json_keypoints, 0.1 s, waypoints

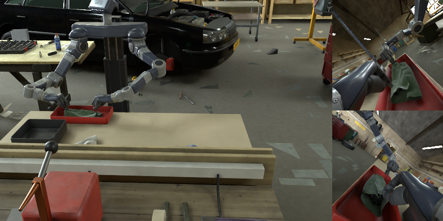R 532 -196 896, 1 54 -84, 2 84 54, 0, tips 15 43 124, 23 49 125, 7 51 126, -10 43 56, -22 42 51. L 543 -4 898, 3 -57 -82, -4 82 -57, 0, tips 8 -54 120, 19 -38 120, 7 -48 67, -10 -43 56, -22 -42 51. Base. Camera 2356 537 1744, -90 -5 -43, -5 100 -1
{"right": {"points": [530.7, -261.0, 997.0, 531.7, -204.1, 890.9, 532.1, -187.3, 901.8], "thumb": [15.5, 42.7, 124.2], "index": [22.8, 49.4, 125.4], "middle": [7.2, 50.8, 125.6], "ring": [-10.0, 42.6, 55.7], "little": [-21.9, 41.9, 50.8]}, "left": {"points": [539.8, 64.0, 997.0, 542.9, 4.2, 892.6, 543.7, -12.3, 904.0], "thumb": [8.0, -54.5, 119.9], "index": [19.2, -37.7, 120.0], "middle": [6.5, -48.2, 66.6], "ring": [-10.0, -43.4, 55.8], "little": [-21.8, -41.6, 51.0]}, "base": [0.0, 0.0, 0.000]}

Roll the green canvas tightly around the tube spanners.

{"right": {"points": [533.9, -261.5, 1001.3, 535.6, -204.9, 894.9, 536.3, -187.4, 906.3], "thumb": [18.9, 70.8, 110.2], "index": [19.3, 34.8, 118.7], "middle": [4.4, 36.7, 117.2], "ring": [-10.1, 42.6, 55.7], "little": [-21.3, 41.1, 51.5]}, "left": {"points": [541.6, 64.0, 1003.8, 544.9, 4.4, 899.2, 545.8, -12.4, 910.8], "thumb": [16.8, -66.1, 114.3], "index": [20.3, -29.1, 114.8], "middle": [6.7, -47.0, 65.0], "ring": [-10.2, -43.0, 55.6], "little": [-21.6, -42.1, 50.5]}, "base": [-0.8, 0.0, 0.000]}
